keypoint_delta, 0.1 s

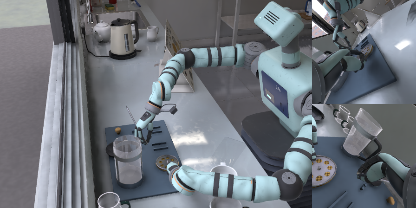R -58 809 1052, 5 99 -12, -84 -2 -55, 4, tips 12 29 104, 19 44 105, 5 48 105. L 42 875 911, -7 95 32, 37 32 -87, 0, tips 28 -66 79, 24 -92 102, 5 -34 54. Base. Camera 889, -1 52 85, 100 2 0

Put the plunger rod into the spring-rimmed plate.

R527494474461502538473501537t502517494i499493497m500490495 L500501501499499499499499499t500499499i500499500m500500500 B500500500
